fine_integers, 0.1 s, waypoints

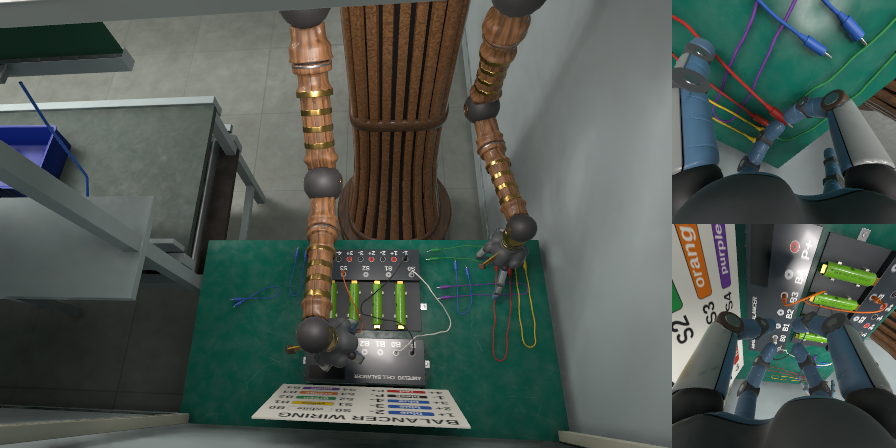R 796 -170 251, -4 15 -99, -84 54 11, 40, tips 0 -30 179, 30 0 179, 0 30 179, -29 0 179. L 479 334 40, 6 -1 -100, -14 -99 0, 5, tips 0 13 161, 119 0 175, 1 -12 161, -122 0 174. Base. Camera 934 -63 1466, -39 -11 -92, -4 99 -10
79580,-17020,25083,-14756,27193,2293,3960,0,-2950,17864,2974,-8,17906,30,2969,17860,-2938,13,17913,47947,33367,3964,31307,-2212,923,460,0,1262,16095,11937,41,17541,52,-1158,16065,-12191,-4,17391,0,0,0

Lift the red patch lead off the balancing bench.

79605,-17018,25040,-14751,27189,2466,3951,0,-2875,17860,2917,0,17902,30,2937,17872,-2888,30,17918,47948,33332,4218,31301,-2208,868,0,0,322,15331,11573,41,17731,35,351,14826,-11537,-4,17659,8,-32,-2
